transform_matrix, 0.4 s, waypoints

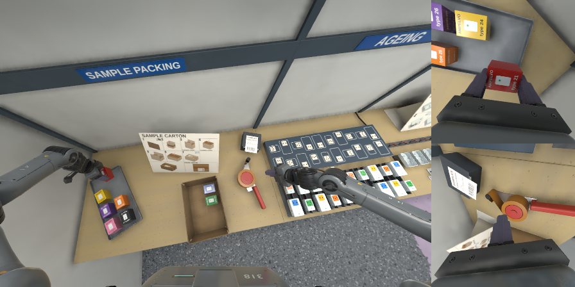R 373 -276 983, 30 41 -86, -82 -34 -45, 0. L 380 639 914, -4 7 -100, 80 59 1, 63. Base. Head 0 67. Camera 218 0 1733, 39 0 -92, 0 -100 0
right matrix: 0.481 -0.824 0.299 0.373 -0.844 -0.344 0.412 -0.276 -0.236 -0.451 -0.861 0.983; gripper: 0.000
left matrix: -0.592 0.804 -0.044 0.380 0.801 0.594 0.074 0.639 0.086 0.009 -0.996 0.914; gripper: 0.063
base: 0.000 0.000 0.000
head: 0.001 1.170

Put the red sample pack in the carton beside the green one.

right matrix: 0.481 -0.824 0.299 0.372 -0.845 -0.344 0.410 -0.276 -0.235 -0.450 -0.862 0.983
left matrix: -0.335 0.941 -0.033 0.369 0.939 0.337 0.073 0.553 0.080 -0.007 -0.997 0.974; gripper: 0.057
